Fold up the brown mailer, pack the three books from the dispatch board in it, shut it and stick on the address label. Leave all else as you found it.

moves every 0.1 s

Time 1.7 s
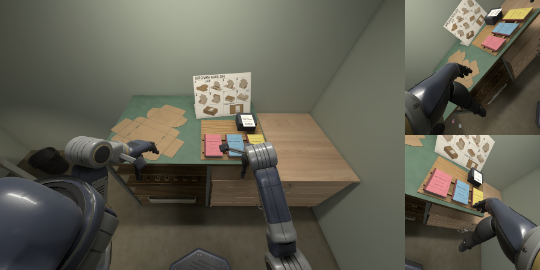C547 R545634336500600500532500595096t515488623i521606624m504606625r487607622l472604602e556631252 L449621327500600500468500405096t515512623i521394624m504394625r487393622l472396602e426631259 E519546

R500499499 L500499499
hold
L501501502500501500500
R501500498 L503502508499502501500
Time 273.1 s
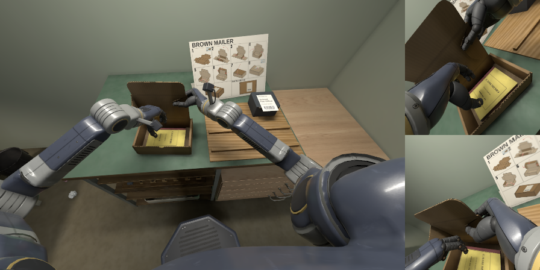C555 R475604365406534509509500600005t515529623i521548625m505550625r488554620l473556609e582615293 L457617343502600509471509405057t517489625i524417626m506417625r490460566l479461560e389591265 E486554

L503447487503491499500e497478512
L504448490503492499500t499500500e499476516
Rm500490495r500498499l500499500 L504448494503492499500e502473519
L506448502503492499500e506469524
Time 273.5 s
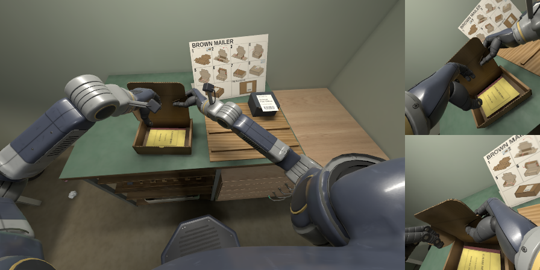C555 R475604365406534509509500600004t515529623i521547625m506550625r488554621l473556609e582614294 L458597340503599514483514403057t515489624i524417626m506417625r490460566l479461560e389580271 E486554

L507448511504493500500e511466527
L508451516504494500500e514468526
Rm498490494l501498499 L508455520503494500500e516470524
L507468529503495500500e518475521
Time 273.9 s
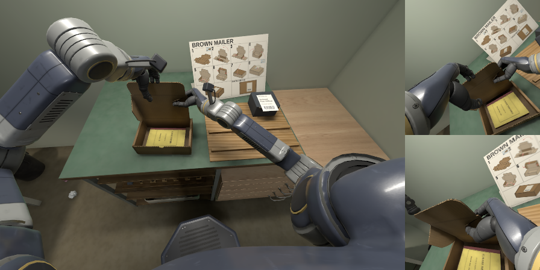C555 R474604365406534509509500600004t515529623i521547625m505550625r487553620l473555609e582614294 L461576348501598519493519402057t515489624i524417626m506417625r490460566l479461560e394566283 E486554

L507482539504496500500e518484518
Rt503528490i498482491r501499500l501500500 L507493547504497500500
L506498550503497500500
L505503547503498500500
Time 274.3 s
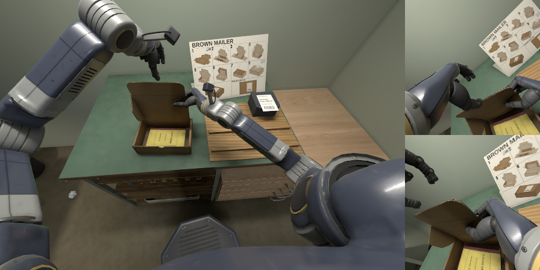C555 R474604365406534509509500600004t514528623i521547624m502549625r488553620l474555609e582614294 L465570370500597523498523403057t515489624i524417626m506417625r490460566l479461560e404561291 E486554

L504509538503498500500
L502521519e506510503
L500529500e494515495
L498522482
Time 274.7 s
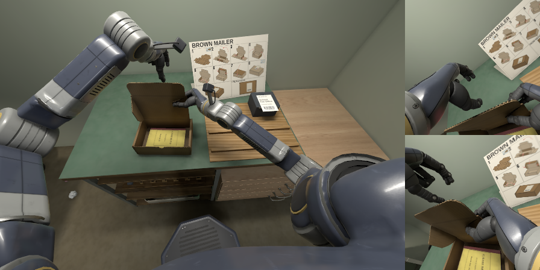C555 R474604365406534509509500600004t514528623i521547624m502549625r488553620l474555609e581614293 L466580376500597525500525403057t515489624i524417626m506417625r490460566l479461560e407564293 E486554

Ri498483491m503489493l499500500 L499511471499500500500
L500511469493500500500
Ri498485492 L500518473487500500500
L500523480484500500500t500504500
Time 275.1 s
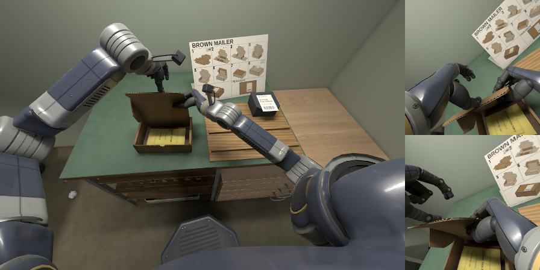C555 R474605365406534508508500600005t512526624i520544623m505549624r488554621l473557609e582615294 L465585364500599513500513401051t515483624i524417626m506417625r490460566l479461560e404567291 E486554

Rt506531489i499488494l500497499 L500526486482500500500t500506500
Ri499491496m500491494 L500529490481501500500t500510500e508502505
Rt509533488i499493497 L500530492482501500500t500514501e508502505
Rt512534488i500496498 L500523494489500501500t500515501
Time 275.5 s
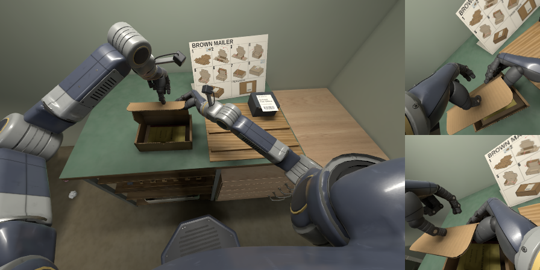C555 R474606364406534507508500600004t508524624i520540621m505547623r488554621l473559610e582614294 L465595360500599488500488401050t516482624i524417626m506417625r490460566l479461560e407567293 E486554

Rt513535488m500493496r500497499 L500512496496500501500t500516501
R502496503t513535488i499498499 Lt500514500
Rt513535488i499498499
Rt514535487 Lt500503500
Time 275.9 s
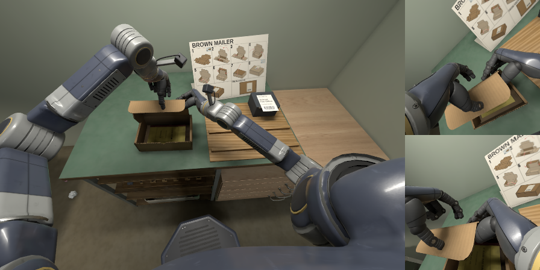C555 R474605365406534508508499600005t509524624i520541622m502548623r488554621l473558610e582614293 L466596359500599485500485401065t515497624i524417626m506417625r490460566l479461560e408568293 E486554

Lt500499500
Rt514535487l500496499 Lt500497500
Lt500496500
R502499499t511525493i499497499m502494496l500497499 Lt500495500
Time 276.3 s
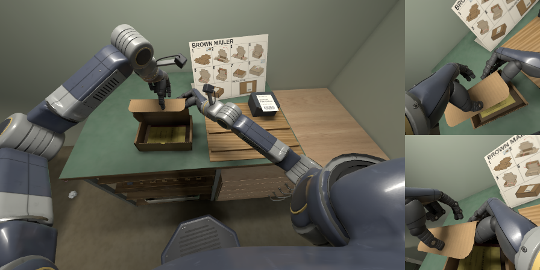C555 R474605365406534508509499600005t510525624i521542622m502548623r488554621l472557610e582614293 L465596359500599485500485401063t515496624i524417626m506417625r490460566l479461560e408568293 E486554

R506499499499502500500t503507499i500499500m501498499r500499500l500499500 Lt500495501
R510499499499503499500t499499500i500501500m500501500r500501500l500501500 Lt500494501
R512499499499504499500t499497500m499502500r500503500l500503500 Lt499494501
R514499500499503500500t500497499i500503501m499504500r500504500l500505500 L499503500500500500500
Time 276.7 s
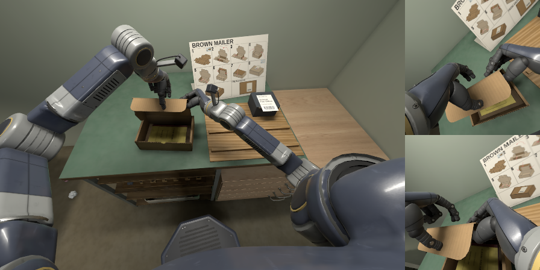C555 R478604365407534512512499599008t509522624i520541622m503549623r488555621l473558610e582616291 L466597359500599485500485401061t516493625i524417626m506417625r490460566l479461560e408568293 E486554

R516500499499503500500t501497499i501507502m499506500r500504500l500506500 L499505500498500500500t498494500
R520500500t504494500i502529503m499513501r500513501l501508500 L499508501496500500500t498494499
R522500500500502500500t506489500i501532503m499518502r499517501l500512500e515496490 L499509501495500500500t498494499
R526500500500502500500t506491500i500523501m500514501r500513500l500510500e518494488 L499509500495500500500t498495499
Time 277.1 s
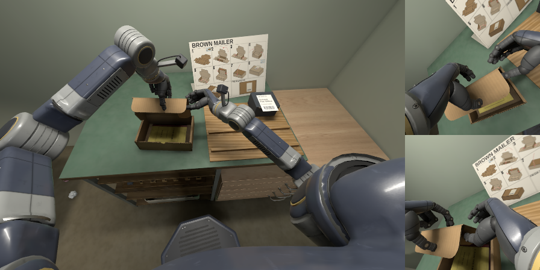C555 R486605366407534515516500599034t512513624i522563626m502562624r487568622l473568610e587616286 L466599359500598479500479402058t515490624i524417626m506417625r490460566l479461560e409568294 E486554

R533500498500502500500t505495500i499511500m500510501r501507500l499509500e525489485 L499509500495500500500
R535500497t501503501i500504500m502508501 L498509500495500500500
R523500497t499507501 L499506500t498496500
Rt499509500
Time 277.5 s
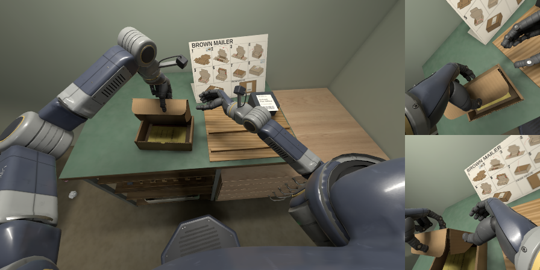C555 R499605365407534517518500598047t516512625i521574626m503574626r488575622l472577610e596611279 L465602358500596472500472404057t515489624i524417626m506417625r490460566l479461560e411569295 E486554

Rt499507500m501501500
hold
hold
Lt499496501
R500499498
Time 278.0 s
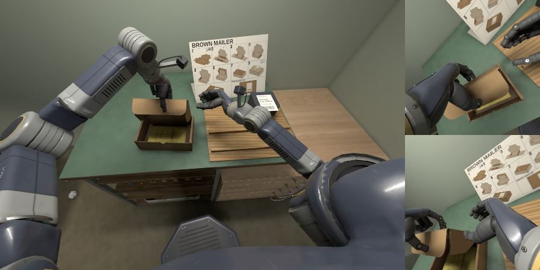C555 R499605365407534517518500598041t515518625i521574626m504575626r488575622l472577610e597611280 L466602358500596472500472404057t514490625i524417626m506417625r490460566l479461560e411569295 E486554

R499498498
Lt500495500
hold
hold
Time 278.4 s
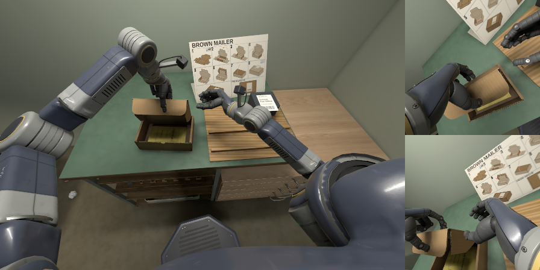C555 R499604365407534517518500598041t515518625i521574626m504575626r488575622l472577610e597611279 L466602358500596472500472404057t515489625i524417626m506417625r490460566l479461560e411569295 E486554

hold
R506515512500496495500
R511529524499493492500 Lt500496499
R512527524499494493500
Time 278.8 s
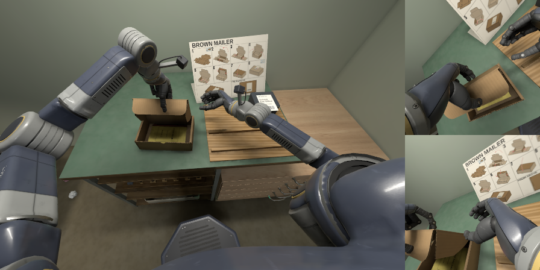C555 R501611370409539511512500599041t515518625i521574626m504575626r488575622l472577610e602602286 L466602359500596472500472404056t515488625i524417626m506417625r490460566l479461560e411569295 E486554

R510520518500496494500 Lt499497499
R507516513500496495500e509452529
R504516511499496496500e504429540
R500519515499495494500e484411554
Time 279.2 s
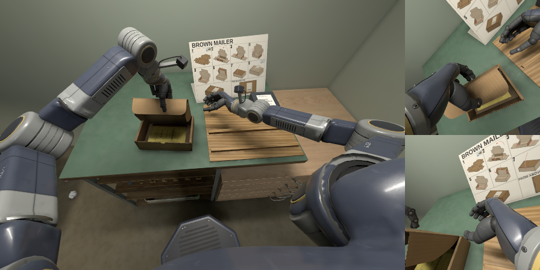C555 R505621377412547504504501600041t515519625i521574626m504575626r488575622l472577610e606578299 L466602358500596472500472404056t515488624i524417626m506417625r490460566l479461560e411569295 E486554

R493521518500494493500e461422557 Lt500498501
R484519521501493492500 L497501501500500500500
R472521518501490491500
R462521514501489491500e446494531 L498504498503500500500
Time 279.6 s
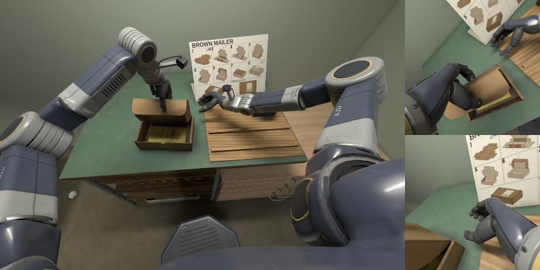C555 R496631385418557493491500600041t515519625i521574626m504575626r488575622l472577610e586553320 L466602358500596472500472404057t515490625i524417626m506417625r490460566l479461560e411569295 E486554

R456518508501491492500e456511522 L495515493508502500500t499497500
R454516502501493493500e460515517 L493524486513502500500
R452513497501494493500e459510514 L495526481517501500500
R456510493501496494500e465507510 L498525479519501500500
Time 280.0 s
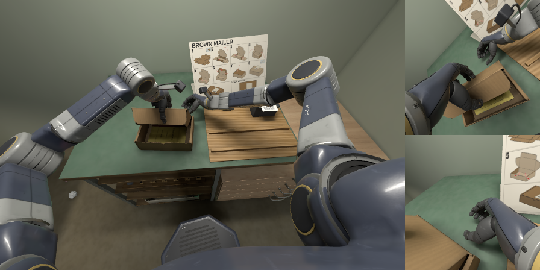C555 R476638386426565484479500598041t515519625i521574626m504575626r488575622l472577610e568557328 L464612353499600492498491400060t516492625i524417626m506417625r490460566l479461560e403577287 E486554

R470507489501498497500 L499522482519500500500t497494500
R486504488 L500520487518500499500
R496501492500500500500 L500518489518500499500t499496500i500501500m500501500
L500518489518500500500t501493500i500504500m500504500r500500499l500500499
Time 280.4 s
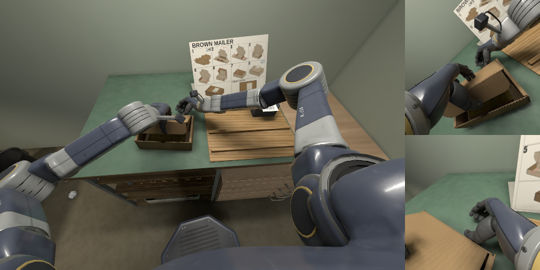C555 R471640383427567484479500598039t515521624i521574626m504575626r488575622l472577610e565561329 L464619348500599515498515401060t515492625i524417626m506416625r490459566l479461560e396590275 E486554

L500519491517500500500t502492500r500500497l501500497e494526472
Rt500497500 L500519492515501500500e496524473
Rt501496500 L501519493510501500500t502491500r500500497e499520478
L501517494505500499500r500499498l500499498e501514485
